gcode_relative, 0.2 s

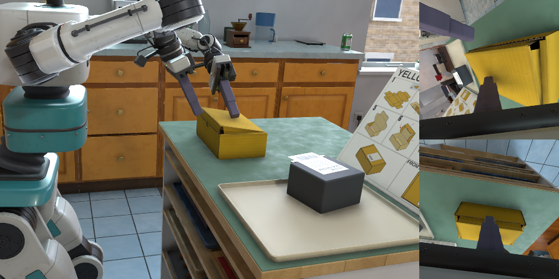R 433 -26 111, 45 4 -89, -9 100 0, 0. L 545 -9 98, 15 -76 -63, 6 64 -76, 0. Base. Camera 187 -1207 433, 22 92 -32, 97 -22 6

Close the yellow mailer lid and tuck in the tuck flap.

T1 G91 G1 X-5.3 Y-9.7 Z3.3 A-0.3 B0.3 C0.0 S0.0
T2 G91 G1 X0.0 Y-0.4 Z-3.4 A0.0 B0.0 C0.0 S0.4
